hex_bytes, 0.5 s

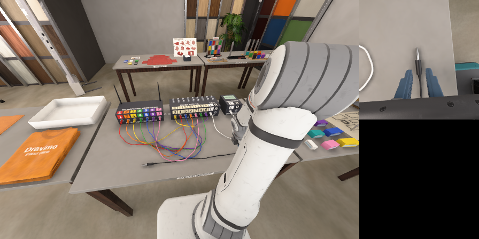R 349 578 391, 34 94 4, 13 0 -99, 24. Base. Camera 1491, 0 68 74, 100 0 0

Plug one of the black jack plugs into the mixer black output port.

7457FE9EE8048007F2C92800800800
